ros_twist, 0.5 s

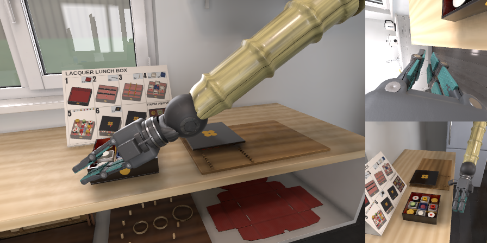R 575 391 114, 3 89 -46, -23 -44 -87, 16. Base. Camera 189 233 356, 93 -10 -36, -11 -99 -3

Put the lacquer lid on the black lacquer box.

twist: {linear: {x: 0.107, y: -0.088, z: 0.017}, angular: {x: 0.30, y: -0.06, z: -0.57}}
gripper: {position: 0.016}
cmd_vel: {linear: {x: 0.000, y: 0.000}, angular: {z: 0.000}}
